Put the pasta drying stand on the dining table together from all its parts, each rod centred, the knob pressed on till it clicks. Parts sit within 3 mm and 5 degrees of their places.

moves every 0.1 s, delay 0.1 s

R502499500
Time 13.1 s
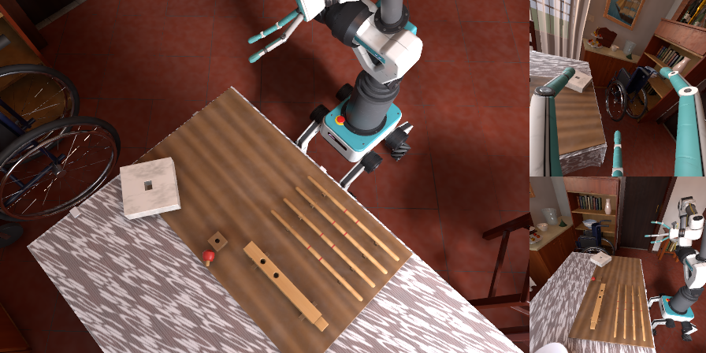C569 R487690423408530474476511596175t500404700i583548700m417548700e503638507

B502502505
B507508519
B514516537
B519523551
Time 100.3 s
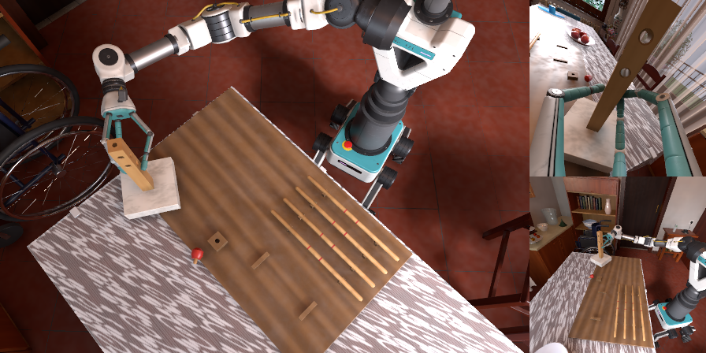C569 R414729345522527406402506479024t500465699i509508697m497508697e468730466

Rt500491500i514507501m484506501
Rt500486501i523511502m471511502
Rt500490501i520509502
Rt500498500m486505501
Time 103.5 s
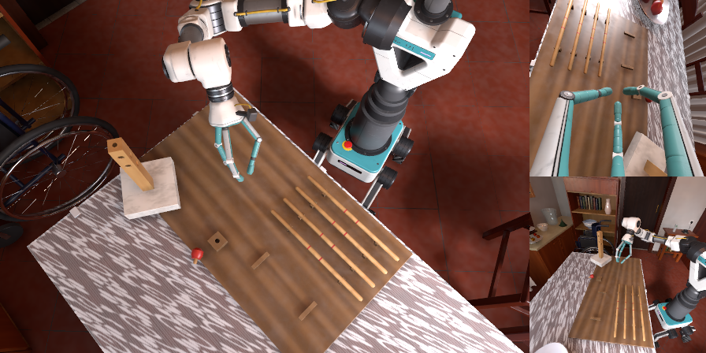C569 R492726339518582445410491457025t500481700i516509699m484510700e461714452

R569514470513493513500
R568517469513493514500
R567520469513493515500e516487415
R565525468514493516500e519473420
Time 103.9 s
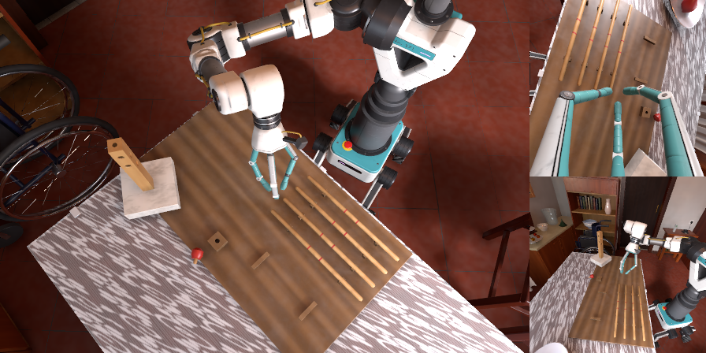C569 R513733330509591459416485448025t500481700i516509699m484510700e465713423

R562530468514493517500e522460425
R556536469514493518500e527459429
R548541472514493518500e532462434
R533542477512494517500e531476446
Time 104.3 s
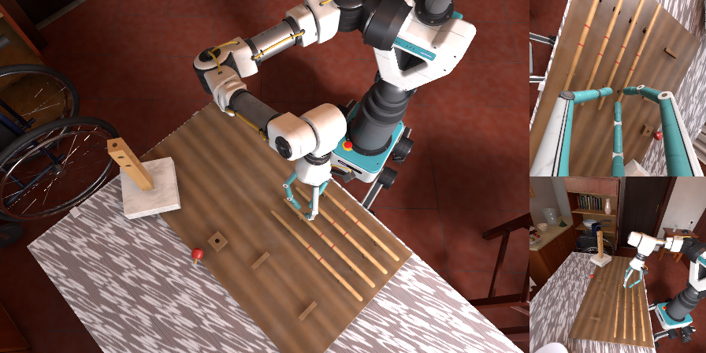C569 R531744321493596474424478439025t500481700i516509699m484510700e474700398

R520538484510495514500
R510526491506496509500
hold
hold
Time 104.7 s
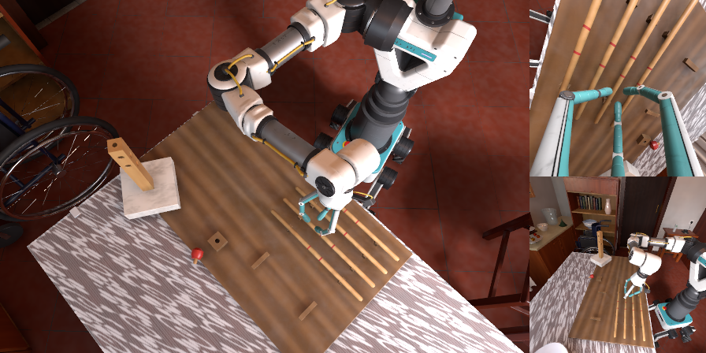C569 R535755317481597482430474433025t500481700i516509699m484510700e481697387

hold
R501499501500500500500
hold
R501503500
R500509498
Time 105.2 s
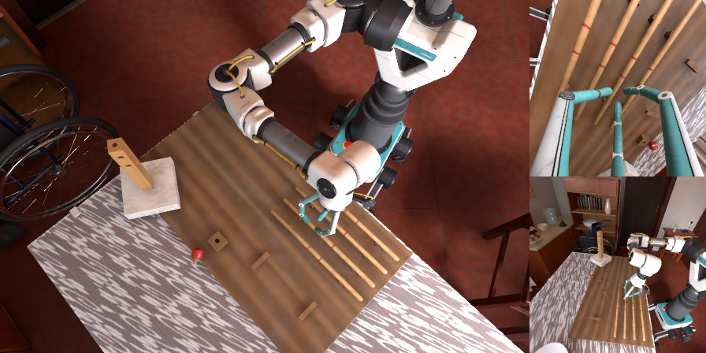C569 R535755318481597482431474433025t500481700i516509699m484510700e481697387

R498515497
R498516497
R498515498
R499512499
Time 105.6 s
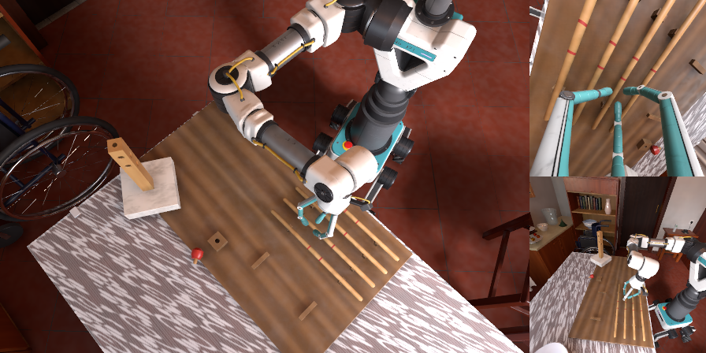C569 R534759317481597482431474433025t500481700i516509699m484510700e481699387

R500508499
R500504499
hold
hold
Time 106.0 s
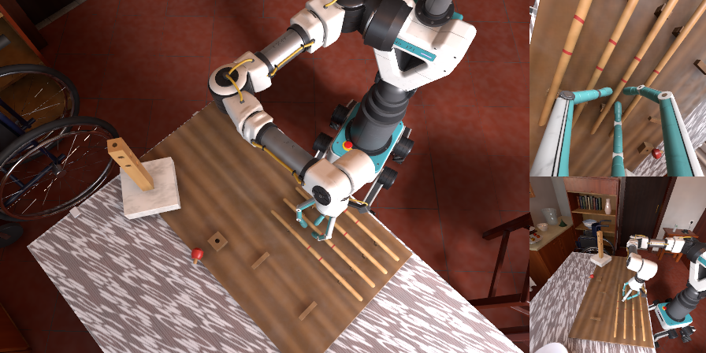C569 R534762316481597482431474433025t500481700i516509699m484510700e481701388

hold
Rt500503500i498499501m503498500
Rt500505500i496498501m505497500
Rt500505500i496498500
Rt500501500i495497500m505497500
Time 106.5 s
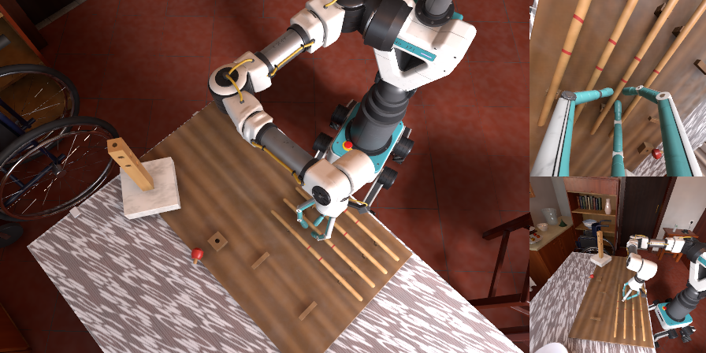C569 R534762316481597482431474433017t500484700i513507700m488507700e481701388

Ri495497500m505497500
Ri495497500m505497500
Rt500500499i494497499m505496499
Ri494496499m506496499
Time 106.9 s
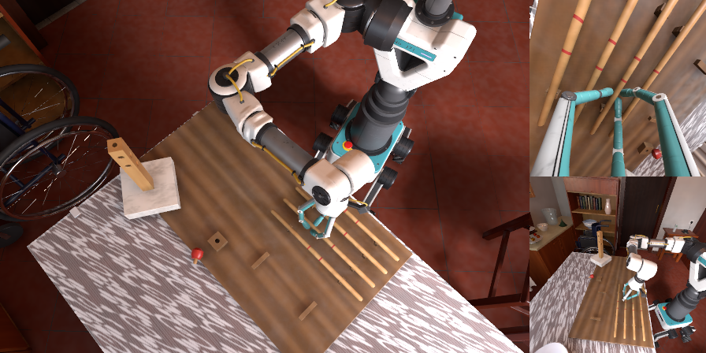C569 R533762316481597482431474433012t500483700i509506700m492505700e481701388

Rm501499499
Rt500503499i497497498m503497498
Rt500509498i491494496m509494496
Rt500514496i485491493m516490493
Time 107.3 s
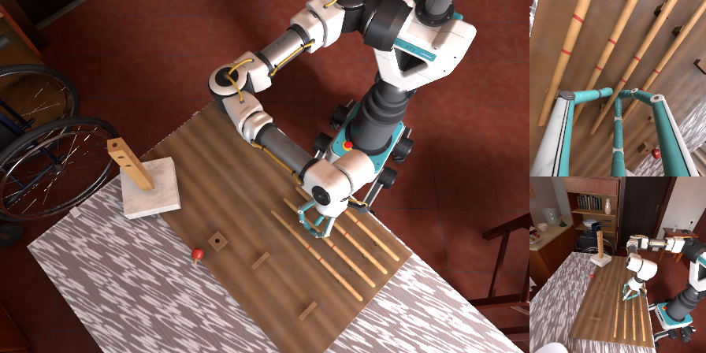C569 R533762316481597482431474433008t500483699i505504699m495504699e481701388

R502498501t500515495i484490492m517489492
R501491501
R501482501
R501475500
